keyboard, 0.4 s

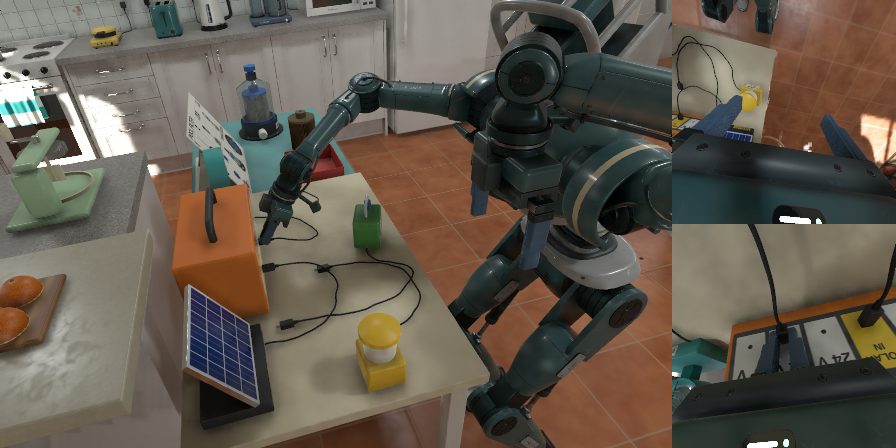R -236 677 920, -49 87 -12, 22 -1 -98, 14. L 187 362 472, 0 100 0, 24 0 -97, 110. Base. Camera 748, -5 58 82, 100 8 0

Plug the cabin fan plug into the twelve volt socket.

R> d1 z14
